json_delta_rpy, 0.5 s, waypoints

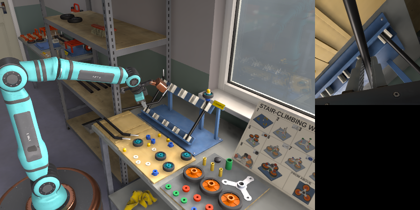R 219 588 137, -5 42 -91, -76 58 31, 14. Base. Camera 1237 -387 924, -60 63 -49, 74 68 -2

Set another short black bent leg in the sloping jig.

{"arm": {"position": {"x": 28.3, "y": 62.1, "z": 23.6}, "rotation": {"roll": 28.3, "pitch": 0.9, "yaw": 26.2}, "grip": 0.00}, "base": {"forward": 0.2, "left": 0.1, "turn_left": 0.0}}
